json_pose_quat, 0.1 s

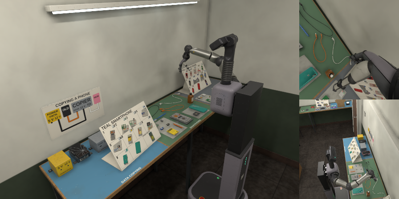R 541 -248 337, -37 -3 -93, 92 9 -38, 81, tips 12 -10 103, 17 87 105, 3 89 105, -10 89 102. Base. Camera -443 1223 917, 63 -64 -44, -73 -68 -5
{"arm": {"position": [0.541, -0.248, 0.337], "rotation": [0.130, -0.661, -0.726, 0.141], "gripper": 0.081, "thumb": [0.012, -0.010, 0.103], "index": [0.017, 0.087, 0.105], "middle": [0.003, 0.089, 0.105], "ring": [-0.010, 0.089, 0.102]}, "base": [0.000, 0.000, 0.000]}

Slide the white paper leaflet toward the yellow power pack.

{"arm": {"position": [0.541, -0.246, 0.338], "rotation": [0.129, -0.661, -0.726, 0.142], "index": [0.018, 0.088, 0.104], "middle": [0.003, 0.090, 0.105]}, "base": [-0.001, 0.020, 0.002]}
